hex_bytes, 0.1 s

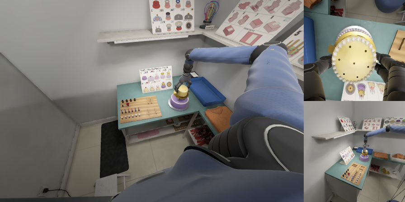R 314 695 814, 1 100 -1, -95 1 -31, 104, tips 0 -65 176, 15 61 178, -15 60 178. Base. Camera 911, 0 73 68, 100 0 0

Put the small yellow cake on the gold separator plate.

8008008008008008006C28008277FB8007DF7FF8007DD7FF800800800
